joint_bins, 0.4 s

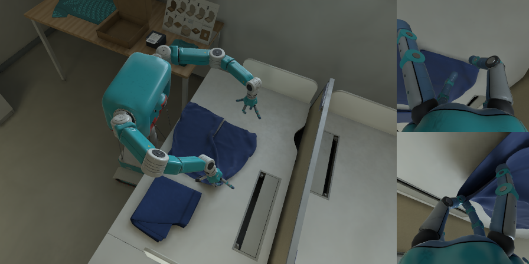R joints 107 61 -122 98 -101 37 170, 589 -292 66, 46 3 -89, 19 97 13, 0, tips 0 -2 123, 75 0 122, 0 5 121, -83 0 119. L joints 91 38 -74 54 -88 86 93, 633 205 129, 8 -3 -100, 52 85 2, 34, tips 0 24 123, 95 0 110, 0 -24 123, -94 0 111. Torso joints 335. Base. Camera 552 -871 1392, -11 54 -84, 95 30 7

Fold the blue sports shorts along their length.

127 122 130 123 131 128 122 0 128 128 128 128 128 128 128 128 128 128 128 128 126 136 128 137 128 128 132 68 128 128 128 128 128 128 128 128 128 128 128 128 128 128 130 122
